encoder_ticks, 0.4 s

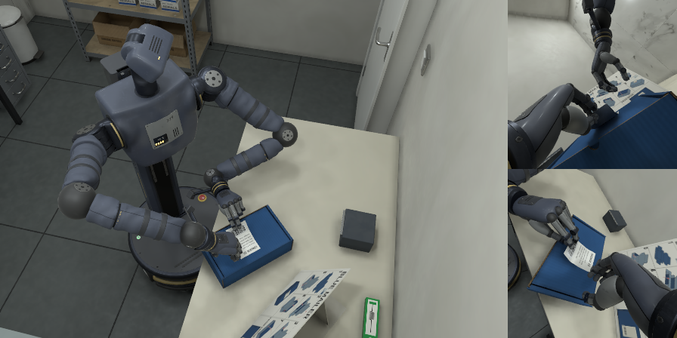R joints 119 26 -132 92 -42 37 143, 545 -71 147, -3 -10 -99, 28 96 -11, 29, tips 15 25 124, 21 69 126, 4 69 126, -12 70 122, -27 71 109. L joints 59 31 -110 123 -52 -93 99, 482 26 114, 88 -14 -46, -45 13 -88, 0, tips 15 -43 122, 23 -52 125, 6 -52 124, -10 -43 56, -22 -42 51. Torso joints 688. Base. Camera 1076 -374 1437, -46 37 -81, 61 79 1
3397,2349,549,3098,1567,2468,3669,29,15,25,124,21,69,126,4,69,126,-12,70,122,-27,71,109,2722,2399,792,3451,1459,984,3176,0,15,-43,122,23,-52,125,6,-52,124,-10,-43,56,-22,-42,51,688,0,0,2048

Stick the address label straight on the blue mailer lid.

3371,2238,539,3078,1564,2393,3744,29,15,24,124,21,69,126,4,69,126,-12,70,122,-27,72,109,2717,2383,797,3446,1460,979,3167,0,17,-67,109,19,-32,114,5,-34,111,-10,-43,56,-21,-41,52,688,0,0,2048
